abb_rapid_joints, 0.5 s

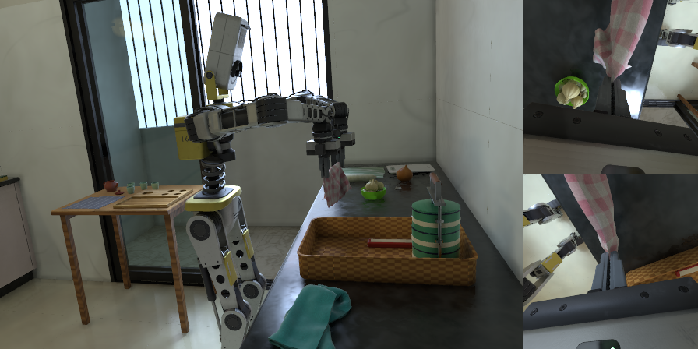R joints 99 25 -102 98 97 -81 -5, 431 -64 175, 0 0 -100, 97 -22 0, 2. L joints 97 33 -101 93 96 -83 -44, 472 130 173, 0 0 -100, -97 22 0, 2. Torso joints 483. Base. Camera 605 -1472 495, -27 94 -21, 96 26 -9
T_ROB_R: MoveAbsJ [98.7,24.8,-101.5,98.5,96.7,-81.2,-4.8], vmax, fine, tool0;
T_ROB_R: g_MoveTo 2.1;
T_ROB_L: MoveAbsJ [97.1,32.7,-100.8,92.9,95.8,-82.9,-43.6], vmax, fine, tool0;
T_ROB_L: g_MoveTo 2.4;
Set_torso [483.4];
Set_base [0.0,0.0,0.0];

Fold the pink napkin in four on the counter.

T_ROB_R: MoveAbsJ [97.1,18.2,-102.7,106.6,93.8,-78.0,30.8], vmax, fine, tool0;
T_ROB_R: g_MoveTo 0.0;
T_ROB_L: MoveAbsJ [94.0,35.8,-101.3,91.1,93.1,-81.4,-68.0], vmax, fine, tool0;
T_ROB_L: g_MoveTo 0.0;
